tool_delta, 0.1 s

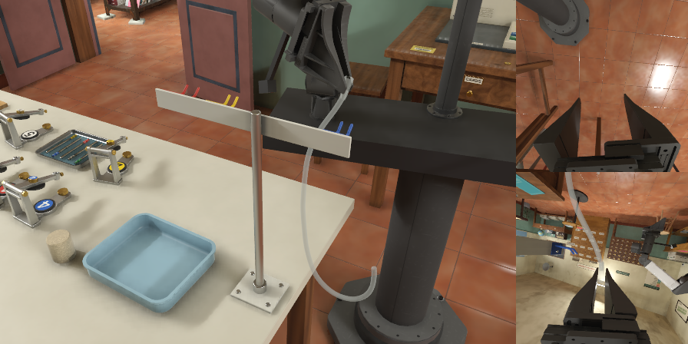R 119 291 637, 63 29 -72, 72 11 68, 13. L 624 557 581, 2 100 2, 95 -1 -32, 75. Camera 1437, -1 57 82, 100 2 0

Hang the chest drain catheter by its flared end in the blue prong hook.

R472489509505490503497
